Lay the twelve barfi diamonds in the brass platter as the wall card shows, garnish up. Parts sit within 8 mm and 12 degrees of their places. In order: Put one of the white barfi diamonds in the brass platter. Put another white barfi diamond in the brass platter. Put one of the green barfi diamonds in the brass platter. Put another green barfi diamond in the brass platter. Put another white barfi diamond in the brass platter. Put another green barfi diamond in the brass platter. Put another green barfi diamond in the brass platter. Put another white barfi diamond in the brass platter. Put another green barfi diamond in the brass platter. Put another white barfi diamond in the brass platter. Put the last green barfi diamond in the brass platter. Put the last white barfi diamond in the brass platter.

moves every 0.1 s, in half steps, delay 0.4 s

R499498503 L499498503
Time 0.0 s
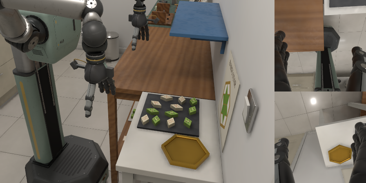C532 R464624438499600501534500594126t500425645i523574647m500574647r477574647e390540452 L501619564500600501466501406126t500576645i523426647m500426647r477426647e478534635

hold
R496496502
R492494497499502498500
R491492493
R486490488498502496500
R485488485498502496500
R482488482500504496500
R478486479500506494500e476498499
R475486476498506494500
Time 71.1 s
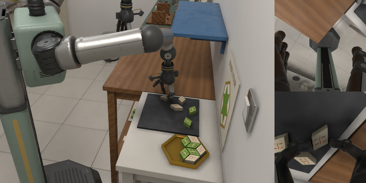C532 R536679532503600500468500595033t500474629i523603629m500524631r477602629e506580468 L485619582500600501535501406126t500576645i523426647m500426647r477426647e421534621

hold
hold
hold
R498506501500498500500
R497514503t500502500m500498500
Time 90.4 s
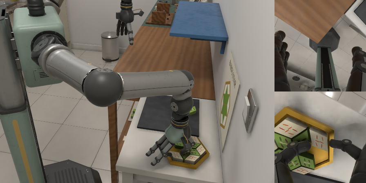C532 R533681429500600500403500474032t500474629i523599632m500524631r477602630e472586396 L485619582500600501535501406126t500576645i523426647m500426647r477426647e421534621

R518474553500508500500r500504496
R526478574500508500500r500504496
R532482588500508500500
R535486594500508500500
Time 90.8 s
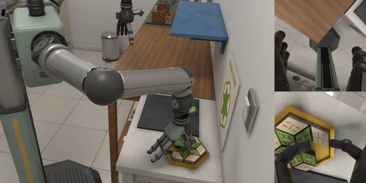C532 R534678431500600500403500476032t500474629i523600631m500524631r477599632e472586396 L485619582500600501535501406126t500576645i523426647m500426647r477426647e421534621

R535490594500508500500r500504496
R535492594501508497500
R535492596501508497500
R537496593500508500500r500504496
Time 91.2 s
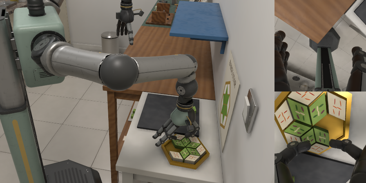C532 R540674447500600500402500482032t500474629i523600631m500524631r477599633e482580406 L485619582500600501535501406126t500576645i523426647m500426647r477426647e421534621

R537498593500510500500
R535500596501510497500e539496594
R535502596501508497500r500504496
R535504594502508499500
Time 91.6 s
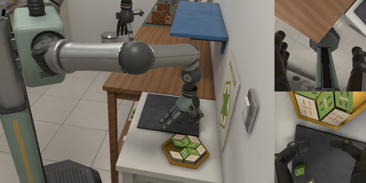C532 R548673467500600500401500488032t500474629i523600631m500524631r477598633e493577421 L485619582500600501535501406126t500576645i523426647m500426647r477426647e421534621

R533508590500508500500
R530512576499508498500
R521514561501508497500r500504496
R512518534501506497500
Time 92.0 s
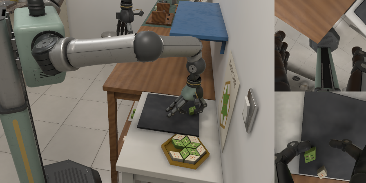C532 R557674488500600500400500495032t500474629i523600631m500524631r477598633e502576441 L485619582500600501535501406126t500576645i523426647m500426647r477426647e421534621

R504518514500506500500
R498510501
Rr500504496
hold
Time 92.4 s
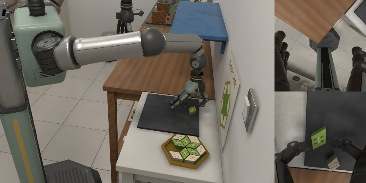C532 R563677503500600500400500501032t500474629i523600631m500524631r477598633e506581460 L485619582500600501535501406126t500576645i523426647m500426647r477426647e421534621

hold
hold
hold
R497498499r500504496
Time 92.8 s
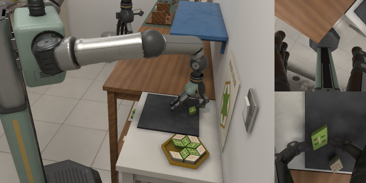C532 R563679504500600500400500504032t500474629i523600631m500524631r477597634e506583463 L485619582500600501535501406126t500576645i523426647m500426647r477426647e421534621

R497498497
hold
R497498499
Rr500504497
R498500501
R498508501
R496514502r500504496
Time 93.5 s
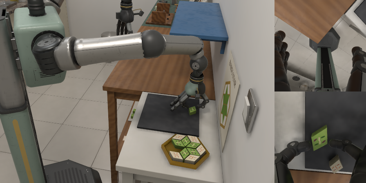C532 R563679503500600500400500504032t500474629i523600631m500524631r477597634e506583462 L485619582500600501535501406126t500576645i523426647m500426647r477426647e421534621

hold
R498500501501498497500r500504497
Rt500502500i500503498m500498500r500503497
R497498499500500500500t500505500m500495500r500503497
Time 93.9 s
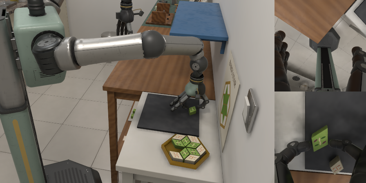C532 R564681504499600500400500504032t500474629i523600631m500524631r477599632e506583463 L485619582500600501535501406126t500576645i523426647m500426647r477426647e421534621

Rt500505500m500495500
Rt500504500m500495500
Rt500499500m500498499
Rt500501499i500496503m500496498r500496504
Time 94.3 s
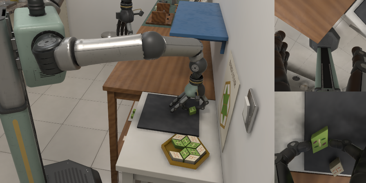C532 R564682504500600500400500503031t500474629i523601630m500523631r477601630e506584462 L485619582500600501535501406126t500576645i523426647m500426647r477426647e421534621

R497498499i500494505r500494505
R497490499t500503498i500494505m500496498r500494505
R497480497500502500500i500494504m500496499r500495504
R490466487500512500500i500494505r500494504
R483458470500522500500t500502499i500494504
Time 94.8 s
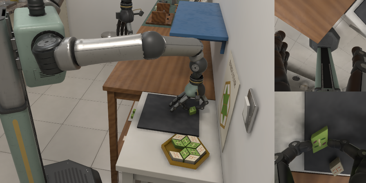C532 R564681504500600500400500503026t500476629i523602630m500520631r477602630e506584462 L485619582500600501535501406126t500576645i523426647m500426647r477426647e421534621

R471466441500526500500i500495504r500495503
R460478415500526500500r500496502
R457486401502526499500
R456490399502526499500
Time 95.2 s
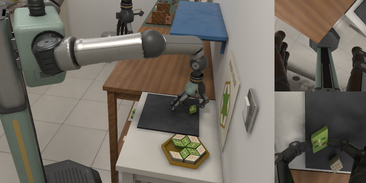C532 R563678503500600500400500507025t500477629i523594636m500520631r477595636e506582460 L485619582500600501535501406126t500576645i523426647m500426647r477426647e421534621

R453494398500526500500i500501499e463498405
R456496404501524502500
R454498400501526502500
R454498400498526501500i500499501
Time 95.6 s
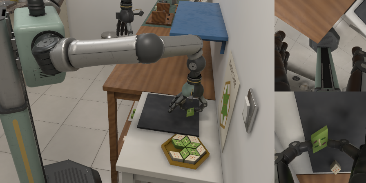C532 R556672486501600500403501526025t500477629i523590639m500520631r477589639e502579440 L485619582500600501535501406126t500576645i523426647m500426647r477426647e421534621

R454500400498526501500
R456502404500526500500
R462506418500526500500i500501499
R469508437500526500500
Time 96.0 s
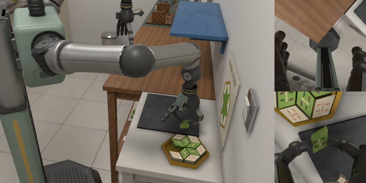C532 R547672464500600501410500544025t500477629i523590639m500520631r477588639e492580419 L485619582500600501535501406126t500576645i523426647m500426647r477426647e421534621

R481510460500522500500
R490510480498516501500i500499500
R495506493498510501500
hold
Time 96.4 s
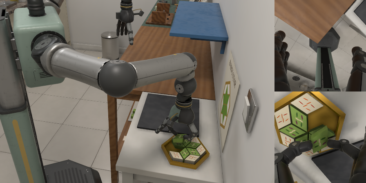C532 R538673444501600500421500561025t500477629i523589640m500520631r477588639e480585403 L485619582500600501535501406126t500576645i523426647m500426647r477426647e421534621

R496498502
hold
hold
R499502503
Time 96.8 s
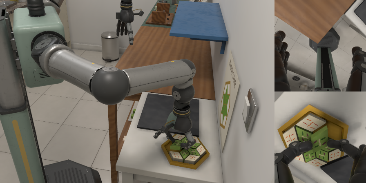C532 R535675438500600500429500571025t500477629i523589639m500520631r477588639e476587399 L485619582500600501535501406126t500576645i523426647m500426647r477426647e421535621

R499510503
R497516503
R497518503
R498516501
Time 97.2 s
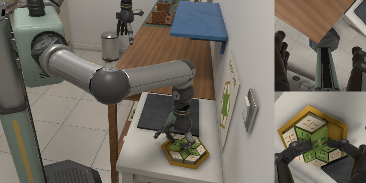C532 R535675438500600500430500571025t500477629i523589639m500520631r477588639e476587399 L485619582500600501535501406126t500576645i523426647m500426647r477426647e421535621

R498512501e507498506
R496506502t500501500m500499500e503496503
Rt500499500m500501500e504494505
hold
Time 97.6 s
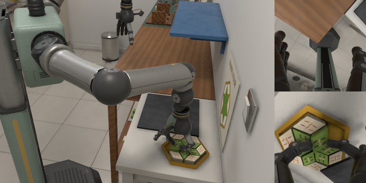C532 R535679438500600500430500571025t500477629i523589639m500520631r477588639e477588399 L485619582500600501535501406126t500576645i523426647m500426647r477426647e421534621

Rt500498500m500502500
Rt500497500i500506496m500504500r500506496
Rt500498500i500509494r500509494
Ri500511492r500509494
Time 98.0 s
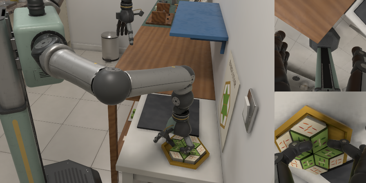C532 R535681438500600500430500571026t500477629i523589639m500520631r477588639e477588400 L485619582500600501535501406126t500576645i523426647m500426647r477426647e421534621

Ri500508494r500507495
Ri500505496r500506496
Rr500505496
Ri500502498
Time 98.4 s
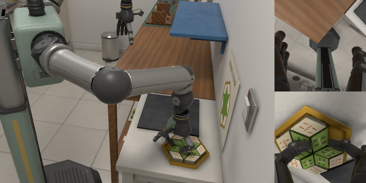C532 R535681438500600500430500571031t500474629i523593636m500523631r477593636e477587400 L485619582500600501535501406126t500576645i523426647m500426647r477426647e421534621

hold
Ri500501499
hold
R498496501
R498486505
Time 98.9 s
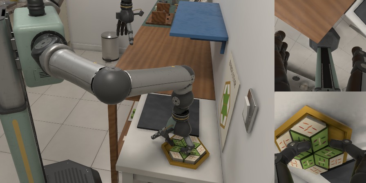C532 R535681438500600500430500571033t500474629i523602629m500524631r477602629e477587400 L485619582500600501535501406126t500576645i523426647m500426647r477426647e421534621

R499474513
R505472537
R511476563500498500500
R517480588
R521482604500498500500
R522486610
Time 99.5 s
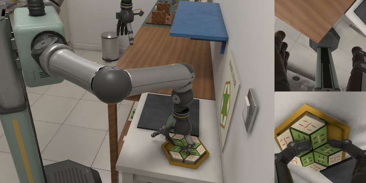C532 R535678439500600500430500571033t500474629i523603629m500524631r477603629e477587400 L485619582500600501535501406126t500576645i523426647m500426647r477426647e421534621

R520490611502498499500e551470581
R519492609e548466590
R521492608501498497500e545478594
R520496611
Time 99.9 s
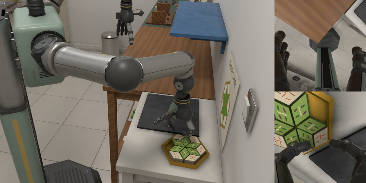C532 R539674456500600500429500570033t500474629i523603629m500524631r477603629e487583410 L485619582500600501535501406126t500576645i523426647m500426647r477426647e421534621

R521498608500496500500
R522500610
R522502610501498497500
R519506609501498497500
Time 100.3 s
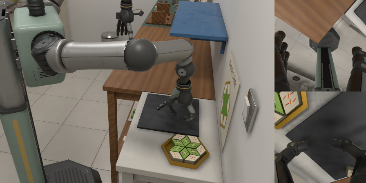C532 R545673480500600500428500569033t500474629i523603629m500524631r477603629e497577429 L485619582500600501535501406126t500576645i523426647m500426647r477426647e421534621

R520506606
R517510593502498499500e505514602
R513516568e500514582
R508518540501498497500
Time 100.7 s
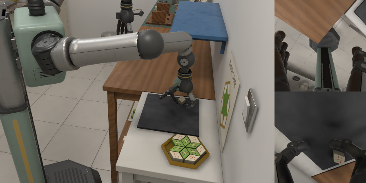C532 R550674504500600500427500568033t500474629i523603629m500524631r477603629e504578451 L485619582500600501535501406126t500576645i523426647m500426647r477426647e421534621

R501520517
R499512503
R497502499500498500500
hold
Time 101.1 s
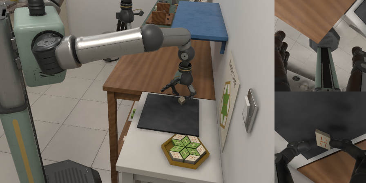C532 R554676524500600500426500567033t500474629i523603629m500524631r477603629e506580472 L485619582500600501535501406126t500576645i523426647m500426647r477426647e421534621

hold
R499506498
R499514498500502500500t500502500m500498499
R497512499t500505500m500494499
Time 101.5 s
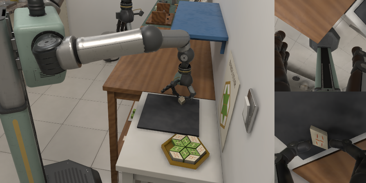C532 R555679526501600500425500566033t500474629i523603629m500524631r477603629e506582474 L485619582500600501535501406126t500576645i523426647m500426647r477426647e421534621

hold
Rt500504500m500495500
Rt500500499m500499499
Rt500501498i500496504m500497498r500495504
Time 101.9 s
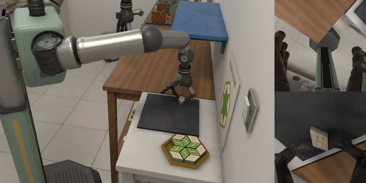C532 R555681526501600500425500566032t500474629i523603629m500524631r477603629e506583475 L485619582500600501535501406126t500576645i523426647m500426647r477426647e421534621

R497498499i500494505r500494505
R497490499t500502499i500494505m500496499r500494505
R497480497i500494505r500494505
R495468489i500494505r500494505
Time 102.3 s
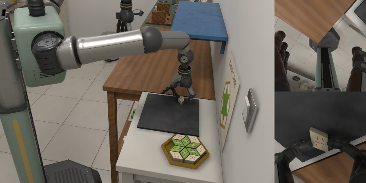C532 R555681526501600500425500566026t500476629i523603629m500520630r477602629e506584475 L484619582500600501535501406126t500576645i523426647m500426647r477426647e421534621

R489460474500502500500t500503499i500495503r500494504
R481466445i500499500r500497502
R473480418500502500500
R469486405r500498501
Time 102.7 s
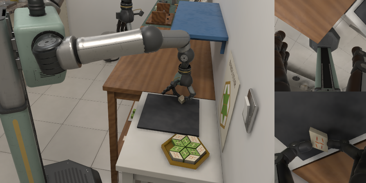C532 R554679526501600500425500566026t500476629i523596635m500520630r477595635e506583474 L485619582500600501535501406126t500576645i523426647m500426647r477426647e421534621

R469490405501502502500
R469492405
R469494405500502500500e477494412
R468496407498502501500
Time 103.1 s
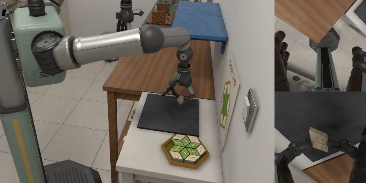C532 R550673513501600500426501568026t500476629i523590640m500520630r477591638e505578461 L485619582500600501535501406126t500576645i523426647m500426647r477426647e421534621

R467496405
R466498404498502501500
R469498405500502500500
R470500406501502502500
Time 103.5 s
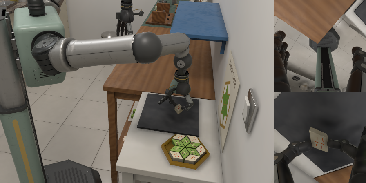C532 R544672492501600501427500568026t500476629i523590640m500520630r477589639e501577439 L485619582500600501535501406126t500576645i523426647m500426647r477426647e421534621

R470500406
R469502409498502501500
R469502409e449514439
R471504421498502501500
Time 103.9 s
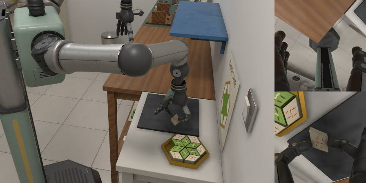C532 R537672471501600501428500569026t500476629i523589640m500520630r477589639e493578420 L485619582500600501535501406126t500576645i523426647m500426647r477426647e421534621

R480506441
R486510462498502501500
R493510483
R496506495
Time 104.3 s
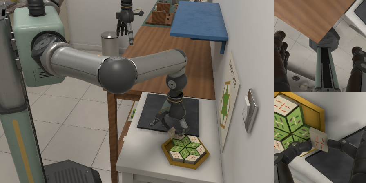C532 R531672451500600500429500570026t500476629i523589640m500520630r477589639e481582404 L485619582500600501535501406126t500576645i523426647m500426647r477426647e421534621

hold
hold
hold
R496504502500502500500
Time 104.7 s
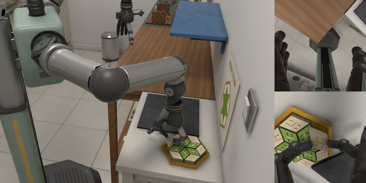C532 R529675444500600500430500571026t500476629i523589640m500520630r477589639e475585399 L485619582500600501535501406126t500576645i523426647m500426647r477426647e421534621

R497510503
R499516503
R498518501
R498516501
R496512502t500502500i500504497m500497499
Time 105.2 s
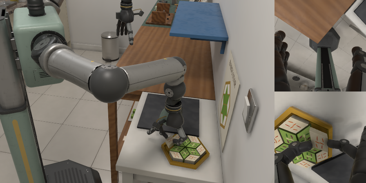C532 R529676444500600500430500572026t500476629i523589640m500520630r477589639e475585399 L485619582500600501535501406126t500576645i523426647m500426647r477426647e421534621

R496506502t500501500i500501499m500499500
Rt500499500i500501500m500501500
hold
Rt500498500i500502499m500502500
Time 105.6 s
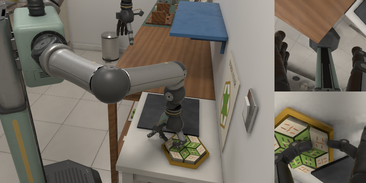C532 R529680444500600500430500572026t500476629i523589640m500520630r477589639e476586399 L485619582500600501535501406126t500576645i523426647m500426647r477426647e421534621

Rt500497500i500507495m500504500r500507496
Rt500498500i500509493r500510493
Rt500499500i500509493r500510492
Ri500508494r500504496
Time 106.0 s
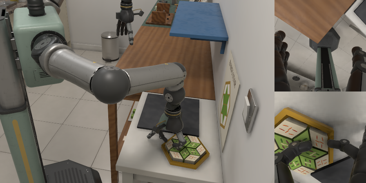C532 R529681444500600500430500572027t500476629i523589640m500520631r477589639e476587399 L485619582500600501535501406126t500576645i523426647m500426647r477426647e421534621

Ri500506494r500507494
Rr500508493
Ri500504496r500507494
Ri500504496r500503497
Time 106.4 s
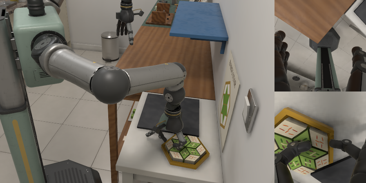C532 R529681444500600500430500572032t500474629i523597634m500524631r477596635e476587399 L485619582500600501535501406126t500576645i523426647m500426647r477426647e421534621

R498496501i500504496r500501499
R498484501
R498470501t500499500m500502500
R498450501t500495500m500505500
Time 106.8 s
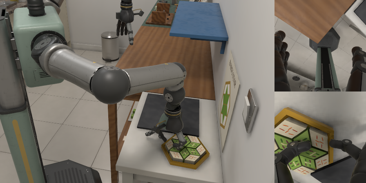C532 R529681444500600500430500572033t500474629i523599633m500524631r477602629e476587399 L485619582500600501535501406126t500576645i523426647m500426647r477426647e421534621

R503432497500498500500t500492501i500504496m500508501e496478500
R513420484500496500500t500489506m500510506e496454506
R523414473t500491506m500509507e496434512
R529420466498498501500e499434518
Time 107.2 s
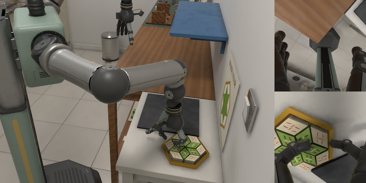C532 R529676444500600500430500572034t500473629i523598633m500525631r477603629e476586399 L485619582500600501535501406126t500576645i523426647m500426647r477426647e421534621

R529434466498496501500i500506494e502444521
R525452472e501454519
R518464480t500500501i500504496e502468514
R508480488497498499500i500504496
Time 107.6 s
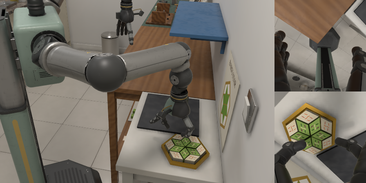C532 R533659440500600501429500570056t500463634i523598633m500536637r477603629e474578399 L485619582500600501535501406126t500576645i523426647m500426647r477426647e421534621

R501490497t500499500
Rt500499500i500504496
hold
hold
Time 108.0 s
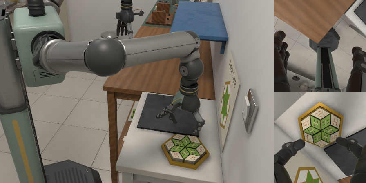C532 R538650434500600500427500569059t500461636i523599633m500537638r477603629e473568402 L485619582500600501535501406126t500576645i523426647m500426647r477426647e421534621

hold
Ri500504496
R497498503
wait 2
R496498502i500504496
hold
